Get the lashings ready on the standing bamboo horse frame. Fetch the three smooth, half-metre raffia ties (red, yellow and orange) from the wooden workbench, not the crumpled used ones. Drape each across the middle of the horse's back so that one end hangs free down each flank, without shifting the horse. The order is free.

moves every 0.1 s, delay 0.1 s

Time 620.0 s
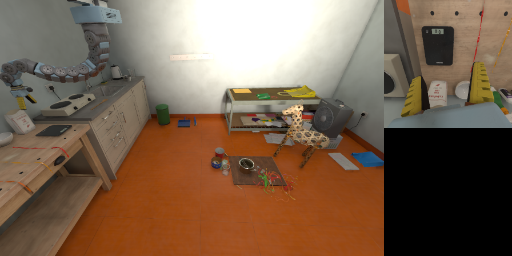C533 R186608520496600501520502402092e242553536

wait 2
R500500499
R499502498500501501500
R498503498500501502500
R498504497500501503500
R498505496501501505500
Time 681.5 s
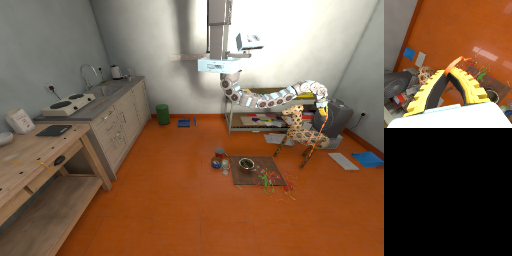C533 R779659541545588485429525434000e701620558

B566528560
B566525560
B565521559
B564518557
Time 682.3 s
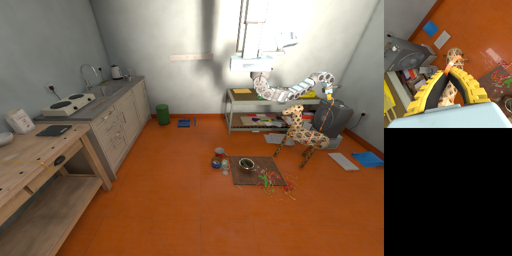C533 R842659616547588501456524413000e762620603

B547503542
B542501538
B536500534
B531499529
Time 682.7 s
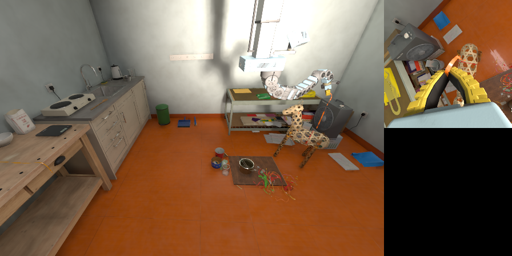C533 R856659643547588507468524409000e778620618

B526498524
B520498518
B514499513
B508499508
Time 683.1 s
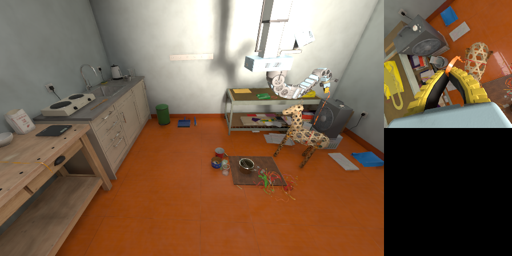C533 R862659657546588510474524407000e785620625

hold
hold
hold
hold
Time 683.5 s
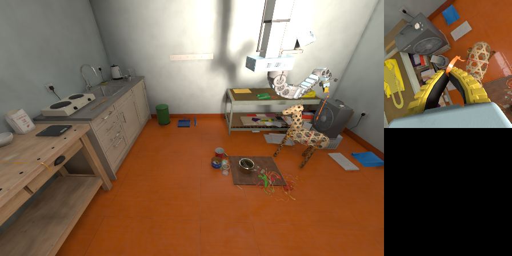C533 R863659658546588511475524406000e785620626

hold
hold
hold
hold
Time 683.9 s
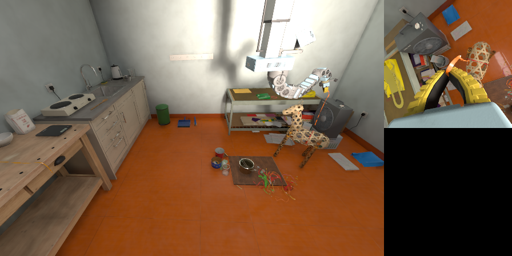C533 R863659658546588511475525406000e785620626

hold
hold
hold
hold
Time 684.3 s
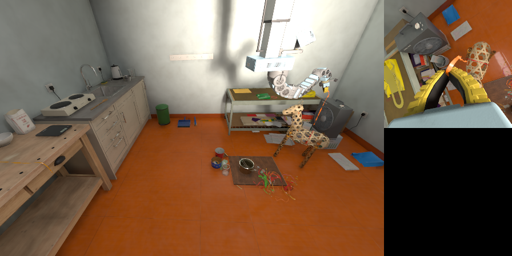C533 R863659658546588511475525406000e785620626

hold
hold
hold
hold
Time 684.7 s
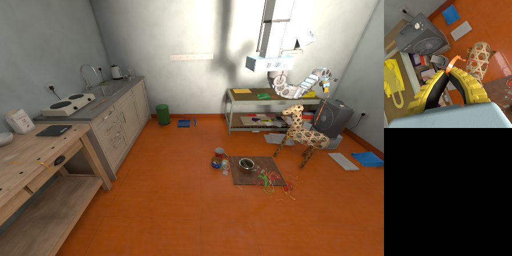C533 R863659658546588511475525406000e785620626

hold
hold
hold
hold
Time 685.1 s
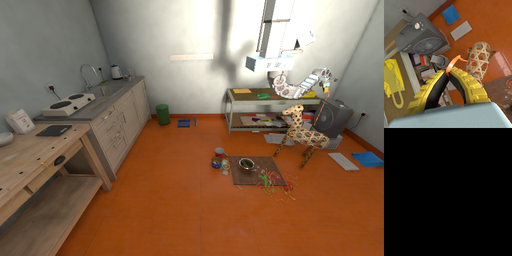C533 R863659658546588511475525406000e785620626

hold
hold
hold
hold
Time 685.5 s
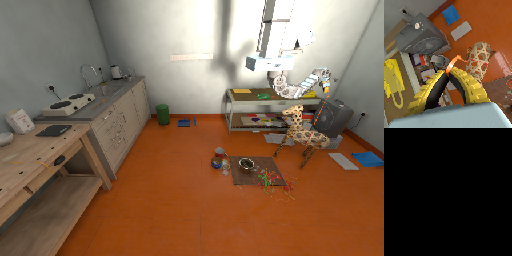C533 R863659658546588511475525406000e785620626

hold
hold
hold
hold
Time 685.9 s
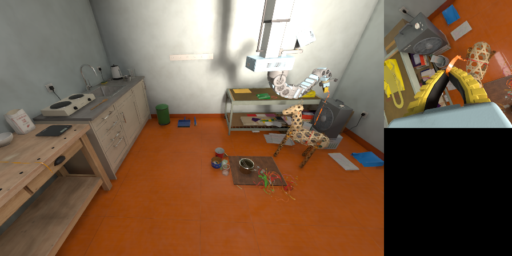C533 R863659658546588511475525406000e785620626

hold
hold
hold
hold
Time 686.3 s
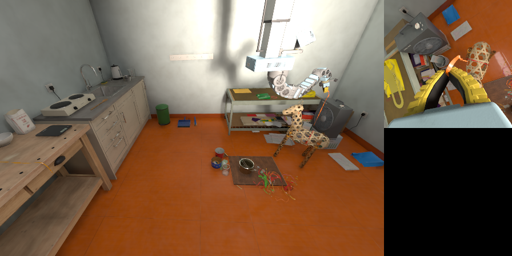C533 R863659658546588511475525406000e785620626

hold
hold
hold
hold
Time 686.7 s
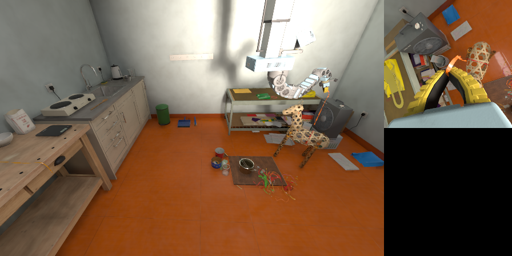C533 R863659658546588511475525406000e785620626

hold
hold
hold
hold
